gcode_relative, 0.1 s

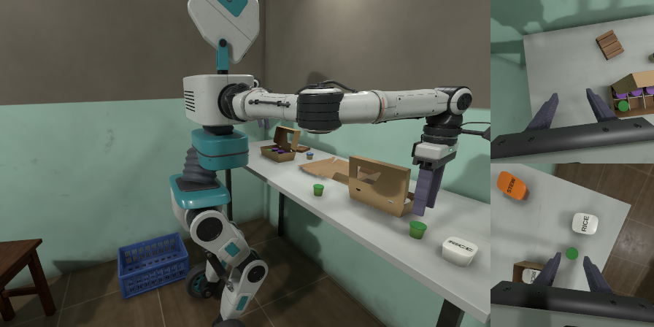R 374 -624 89, 0 0 -100, -98 -22 0, 56. L 455 378 139, 25 1 -97, 5 -100 0, 70. Base. Camera -257 -946 390, 38 87 -31, 91 -41 -1

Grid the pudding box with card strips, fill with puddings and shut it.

T1 G91 G1 X-0.2 Y0.6 Z-13.2
